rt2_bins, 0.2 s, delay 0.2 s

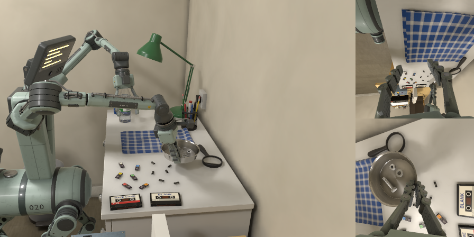R 631 -379 79, 32 24 -92, -29 -90 -33, 4. L 465 -58 144, 11 -41 -90, 97 26 1, 70. Camera 417 -1418 641, 18 91 -36, 98 -18 5

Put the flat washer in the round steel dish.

0 142 97 129 126 129 105 255 128 128 128 128 128 128 101
